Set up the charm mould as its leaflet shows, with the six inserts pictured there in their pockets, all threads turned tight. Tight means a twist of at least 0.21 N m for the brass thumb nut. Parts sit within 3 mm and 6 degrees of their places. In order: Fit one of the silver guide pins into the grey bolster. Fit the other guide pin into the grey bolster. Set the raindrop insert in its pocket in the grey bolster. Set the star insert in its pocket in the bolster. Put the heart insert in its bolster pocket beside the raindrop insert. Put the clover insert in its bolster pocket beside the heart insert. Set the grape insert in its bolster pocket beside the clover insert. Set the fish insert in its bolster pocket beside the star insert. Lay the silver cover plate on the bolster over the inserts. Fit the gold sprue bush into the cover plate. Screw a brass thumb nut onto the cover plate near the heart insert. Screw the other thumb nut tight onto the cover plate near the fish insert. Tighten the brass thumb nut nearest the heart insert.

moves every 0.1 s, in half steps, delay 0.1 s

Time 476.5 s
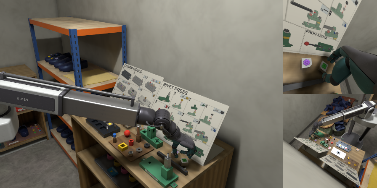C524 R551660444500600500599500511043t515519622i524576623m507577623r492531578l482532570e498606439

R510538508
R504530501
R502518501
hold
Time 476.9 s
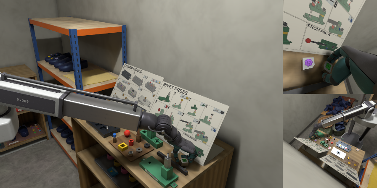C524 R552668445500600500599500510043t515519622i524576623m507577623r492531578l482532570e500613440

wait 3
Rt500503500i500498500m500498500
Rt500506500i500494500m500494500
hold
Rt500504500i500494500m500494500
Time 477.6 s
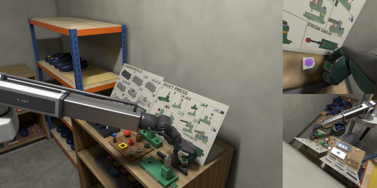C524 R552668445500600500599500510038t515521622i524574623m507574623r492531578l482532570e500613440

Rt500504500i500496500m500496500
Rt500505499i500496500m500497499
Rt501516495i499492498m499492497r500499496l501500497
Rt503526490i498486497m499487495l502499496
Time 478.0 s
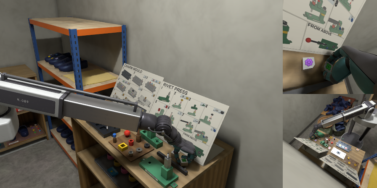C524 R553668445500600500599500510029t515525622i524569623m507569623r492531578l482532570e500613440

R500496500t503523492i498488497m499488496r500499496
R500478500500498500500i498487497m500487496r500499496l501499496
R499454502500494500500t502521493i499487497m500488496r500499496l501499496
R499428502500480500500t502520493i499488497m500490496r500499496l501499496
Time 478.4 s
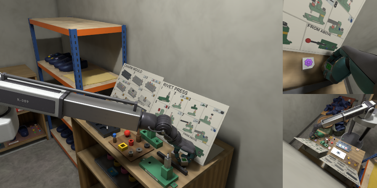C524 R552666445500600500599500511026t515527622i523568623m506568623r492530574l483531566e500612440

R499406504500466500500t501517495i499490498m499491497r500499496l501500496
R489400513500460500500t501515495i499491498m499492497r500499496l501500497
R474406527500458500500t501514496i499492499r500499496l501500497
R455430546500456500500m500493498r500499496l500500498
